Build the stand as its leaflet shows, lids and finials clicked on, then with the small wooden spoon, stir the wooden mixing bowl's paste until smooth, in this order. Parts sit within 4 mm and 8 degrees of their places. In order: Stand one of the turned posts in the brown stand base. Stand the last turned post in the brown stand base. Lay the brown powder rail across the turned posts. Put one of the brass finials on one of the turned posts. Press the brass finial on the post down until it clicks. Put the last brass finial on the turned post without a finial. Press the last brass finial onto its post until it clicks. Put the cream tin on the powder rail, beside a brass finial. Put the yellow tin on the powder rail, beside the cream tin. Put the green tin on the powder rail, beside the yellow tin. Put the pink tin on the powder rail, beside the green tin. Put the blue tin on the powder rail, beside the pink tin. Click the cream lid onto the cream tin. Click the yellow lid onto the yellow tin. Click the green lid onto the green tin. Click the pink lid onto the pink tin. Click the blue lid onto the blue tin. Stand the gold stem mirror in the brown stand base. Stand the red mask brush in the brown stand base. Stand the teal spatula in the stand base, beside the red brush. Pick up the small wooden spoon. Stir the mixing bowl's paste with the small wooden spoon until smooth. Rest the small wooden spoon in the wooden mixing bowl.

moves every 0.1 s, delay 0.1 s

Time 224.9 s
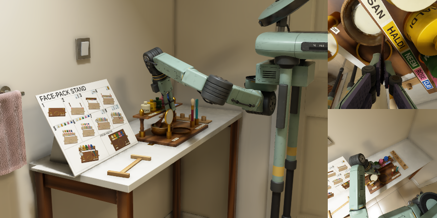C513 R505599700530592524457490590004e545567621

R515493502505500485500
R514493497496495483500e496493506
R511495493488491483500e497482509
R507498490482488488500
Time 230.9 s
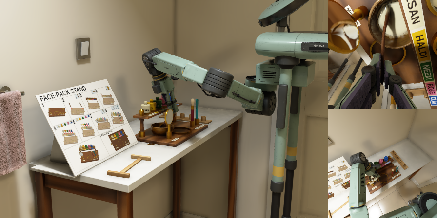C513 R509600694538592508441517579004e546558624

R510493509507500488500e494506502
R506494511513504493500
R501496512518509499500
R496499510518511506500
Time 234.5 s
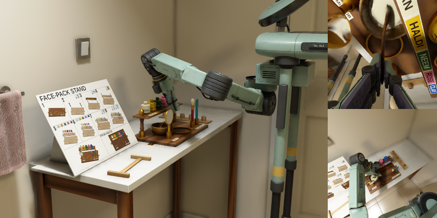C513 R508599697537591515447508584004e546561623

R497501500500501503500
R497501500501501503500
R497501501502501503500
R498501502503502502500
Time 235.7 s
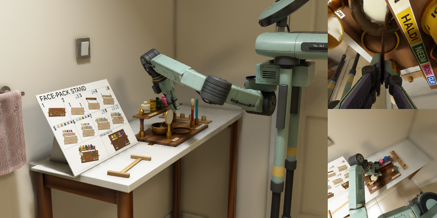C513 R510598698542588520450504586004e545565622

R501501494491494498500
R497503494492496502500
R494504495495499506500
R494503498498501507500e504494499
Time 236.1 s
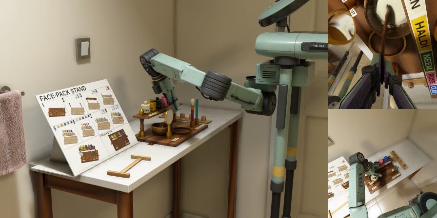C513 R509599696540591513445512582004e545561623

R495502500501503506500e504497498
R496501502503504505500
R497500503505503503500
R502493504505502498500
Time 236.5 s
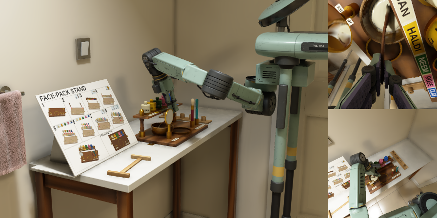C513 R507599697534593515448506585004e546561622

R507487504504501494500
R507483504503500493500
R504484502502500495500
R502489501
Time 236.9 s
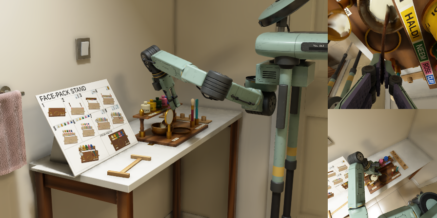C513 R509593698541589519448506585004e545561623

hold
hold
hold
hold
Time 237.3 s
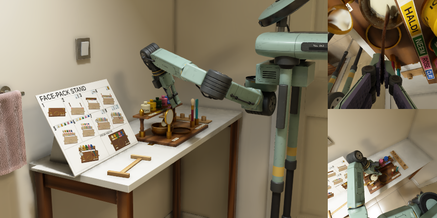C513 R510592698541589519449506586004e545561624

hold
hold
hold
hold
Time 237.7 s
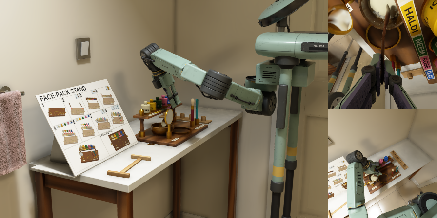C513 R510592698541589519449506586004e545561624

hold
hold
hold
hold
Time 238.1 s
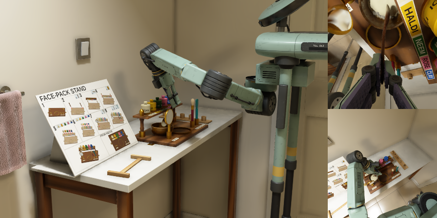C513 R510592698541589519449506586004e545561624

hold
hold
hold
hold
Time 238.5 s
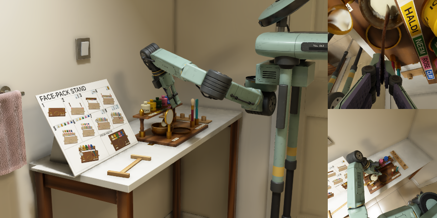C513 R510592698541589519449506586004e545561624

hold
hold
hold
hold
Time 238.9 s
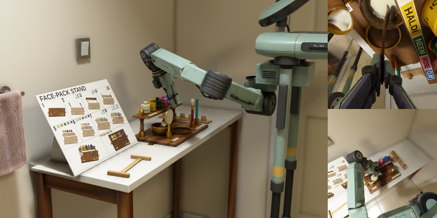C513 R510592698541589519449506586004e545561624

hold
hold
hold
hold
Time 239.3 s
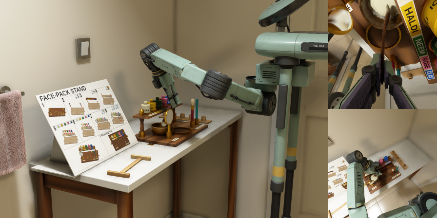C513 R510592698541589519449506586004e545561624

hold
hold
hold
hold
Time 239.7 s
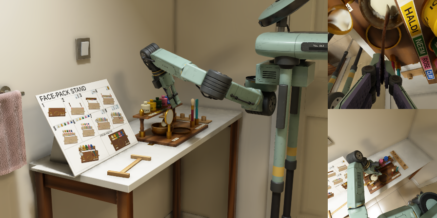C513 R510592698541589519449506586004e545561624

hold
hold
hold
hold
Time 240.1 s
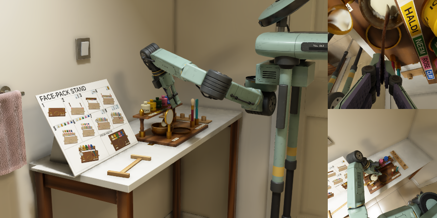C513 R510592698541589519449506586004e545561624

hold
hold
hold
hold
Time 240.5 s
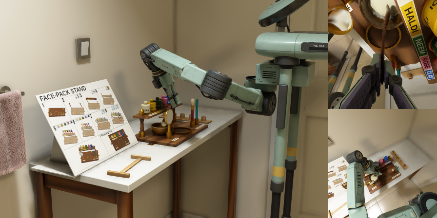C513 R510592698541589519449506586004e545561624

hold
hold
hold
hold
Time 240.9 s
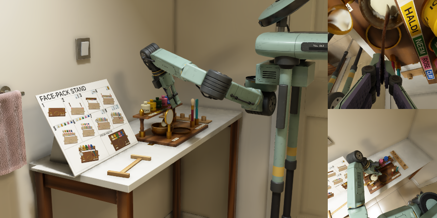C513 R510592698541589519449506586004e545561624

hold
hold
hold
hold
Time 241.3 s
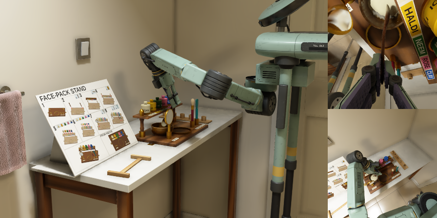C513 R510592698541589519449506586004e545561624

hold
hold
hold
hold
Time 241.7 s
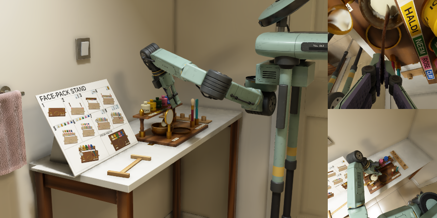C513 R510592698541589519449506586004e545561624

hold
hold
hold
hold
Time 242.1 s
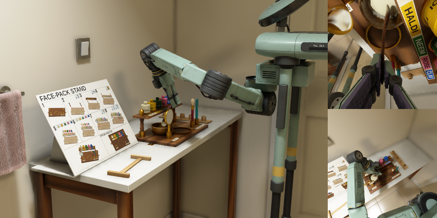C513 R510592698541589519449506586004e545561624

hold
hold
hold
hold
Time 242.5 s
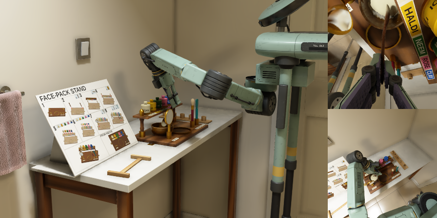C513 R510592698541589519449506586004e545561624

hold
hold
hold
hold
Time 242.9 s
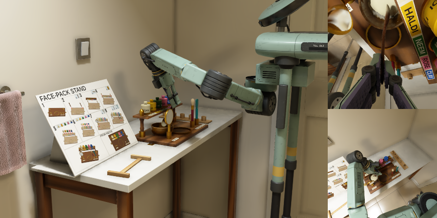C513 R510592698541589519449506586004e545561624

hold
hold
hold
hold
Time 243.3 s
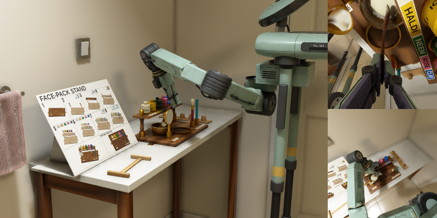C513 R510592698541589519449506586004e545561624

hold
hold
hold
hold
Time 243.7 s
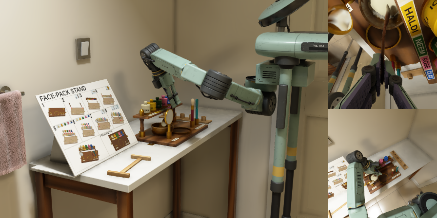C513 R510592698541589519449506586004e545561624

hold
hold
hold
hold
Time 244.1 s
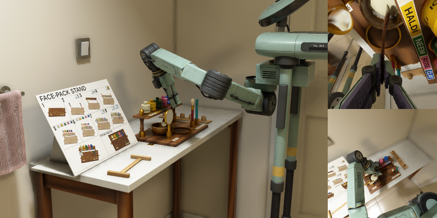C513 R510592698541589519449506586004e545561624

hold
hold
hold
hold
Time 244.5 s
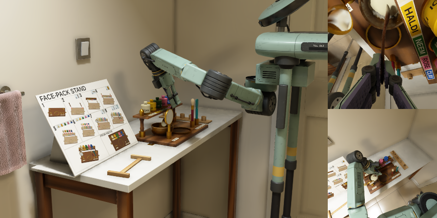C513 R510592698541589519449506586004e545561624

hold
hold
hold
hold
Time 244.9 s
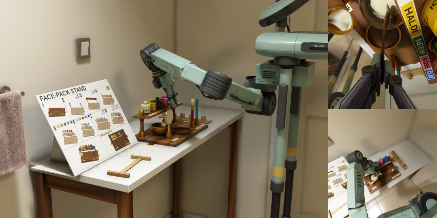C513 R510592698541589519449506586004e545561624

hold
hold
hold
hold
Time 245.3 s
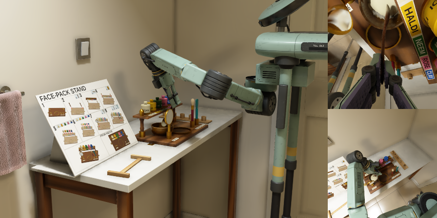C513 R510592698541589519449506586004e545561624

hold
hold
hold
hold
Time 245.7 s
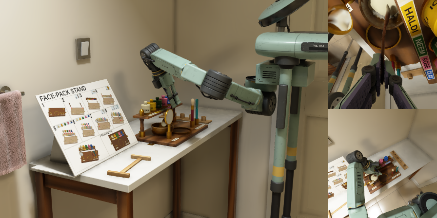C513 R510592698541589519449506586004e545561624

hold
hold
hold
hold
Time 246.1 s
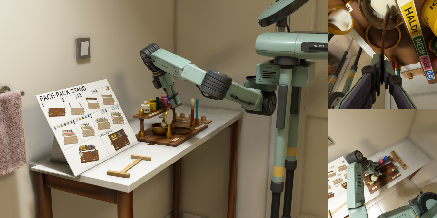C513 R510592698541589519449506586004e545561624

hold
hold
hold
hold
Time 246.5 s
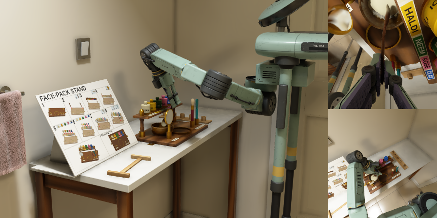C513 R510592698541589519449506586004e545561624

hold
hold
hold
hold
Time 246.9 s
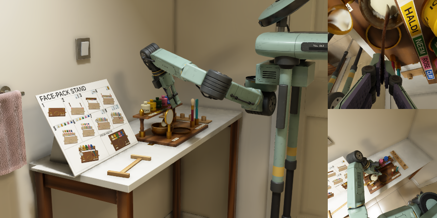C513 R510592698541589519449506586004e545561624

hold
hold
hold
hold
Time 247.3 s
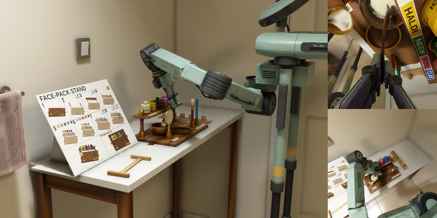C513 R510592698541589519449506586004e545561624

hold
hold
hold
hold
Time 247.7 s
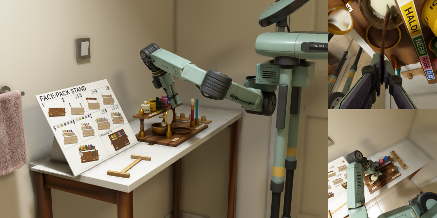C513 R510592698541589519449506586004e545561624

hold
hold
hold
hold
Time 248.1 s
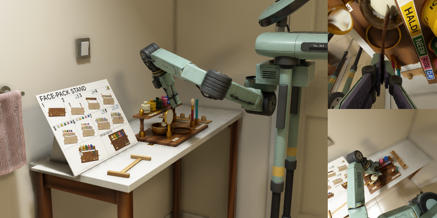C513 R510592698541589519449506586004e545561624

hold
hold
hold
hold
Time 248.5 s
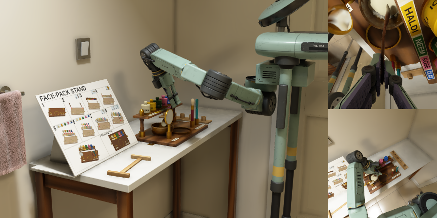C513 R510592698541589519449506586004e545561624

hold
hold
hold
hold
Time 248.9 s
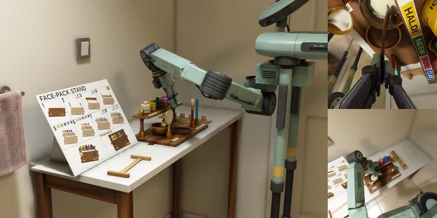C513 R510592698541589519449506586004e545561624

hold
hold
hold
hold
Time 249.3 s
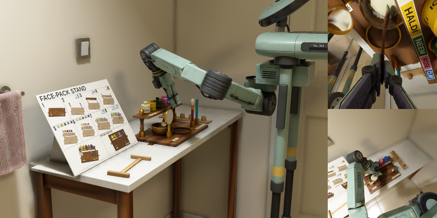C513 R510592698541589519449506586004e545561624

hold
hold
hold
hold
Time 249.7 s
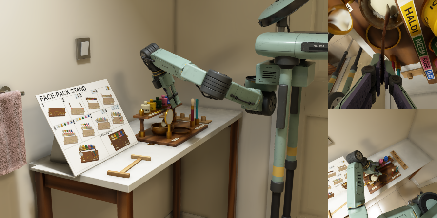C513 R510592698541589519449506586004e545561624

hold
hold
hold
hold
